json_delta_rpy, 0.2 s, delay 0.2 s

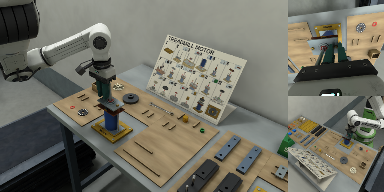R 620 41 152, 0 0 -100, -8 100 0, 16. Base. Camera 112 -620 686, 63 56 -55, 68 -73 3

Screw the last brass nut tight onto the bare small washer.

{"arm": {"position": {"x": 0.3, "y": 0.2, "z": -0.4}, "rotation": {"roll": 0.1, "pitch": 0.0, "yaw": 23.9}}}
